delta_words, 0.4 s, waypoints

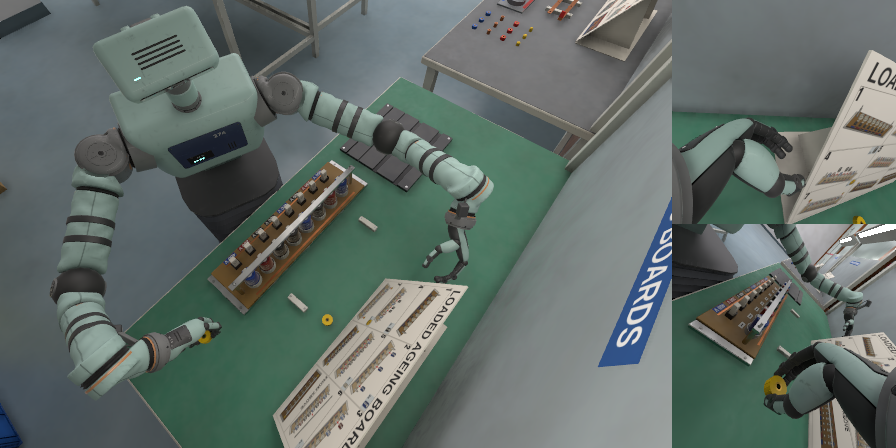R -304 702 99, 0 100 0, 80 0 60, 21, tips 14 22 104, 20 56 106, 5 55 105. L 198 691 236, -76 43 -48, -65 -50 58, 32, tips 13 -17 104, 20 -61 106, 5 -62 105. Base. Camera 832, -3 89 46, 100 3 0

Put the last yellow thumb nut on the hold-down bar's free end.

R right 0 tipaway 0 close 15t500514496i499490497m500495498 L left 31 near 32 tipaway 0 open 1t500500500i500500500m500500500 B500500500
